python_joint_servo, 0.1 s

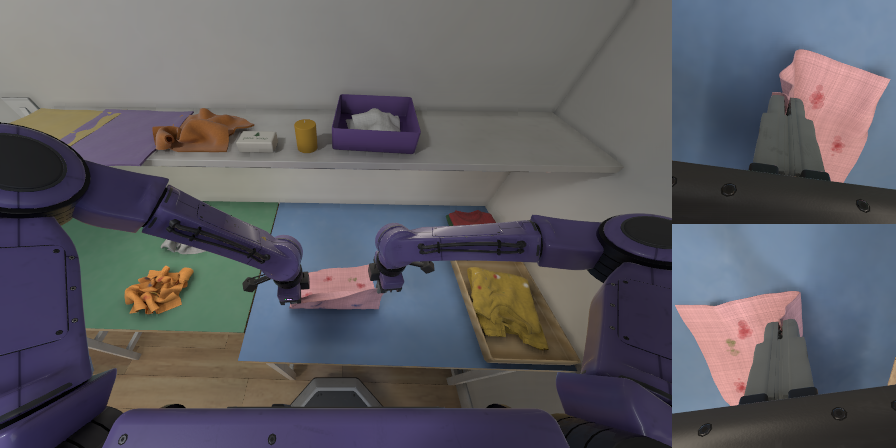R joints 100 43 63 121 -69 -82 5, 394 -129 117, -2 0 -100, -100 -10 2, 2. L joints 127 19 35 124 -62 -47 7, 369 112 107, -2 0 -100, 100 10 -2, 3. Torso joints 763. Base. Head 0 50. Camera 126 0 714, 64 0 -77, 0 -100 0
right.servo_j([1.753, 0.754, 1.099, 2.115, -1.207, -1.437, 0.080])
right.gripper.move(0.002)
left.servo_j([2.213, 0.337, 0.616, 2.168, -1.076, -0.820, 0.130])
left.gripper.move(0.003)
torso.move(0.763)
base.move(0.000, 0.000, 0.000)
head.move(0.000, 0.873)

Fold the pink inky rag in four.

right.servo_j([1.674, 0.679, 1.115, 1.927, -1.186, -1.413, -0.057])
right.gripper.move(0.000)
left.servo_j([2.102, 0.334, 0.618, 2.013, -1.022, -0.850, 0.019])
left.gripper.move(0.006)
torso.move(0.765)
